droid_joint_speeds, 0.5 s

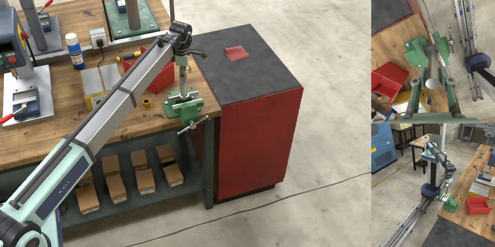R joints -40 100 224 242 0 -99 60, 748 591 250, 0 0 -100, -35 -94 0, 30. Torso joints 715. Base. Camera 389 -721 1315, 19 69 -70, 95 -30 -4

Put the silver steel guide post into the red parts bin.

[0.00, 0.00, 0.001, 0.001, 0.00, -0.01, 0.02, 1.00, 0.000, 0.000, 0.000, 0.000]
